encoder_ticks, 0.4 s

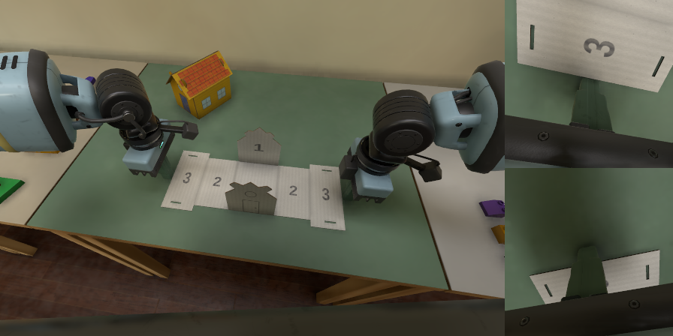R joints -43 132 62 121 88 -70 -9, 439 -221 13, 0 -1 -100, -98 18 0, 0. L joints 130 39 -109 105 -90 74 -35, 510 184 13, 1 0 -100, -98 18 -1, 0. Torso joints 301. Base. Head -2 55. Camera 218 -3 440, 57 -2 -82, -4 -100 0
1564,3547,2750,3430,3055,1248,1949,0,3527,2494,806,3244,1028,2886,1650,0,301,0,0,2048,2024,2673

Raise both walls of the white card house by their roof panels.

1563,3556,2750,3427,3057,1249,1954,0,3526,2491,809,3246,1029,2887,1655,0,301,0,0,2048,2024,2673
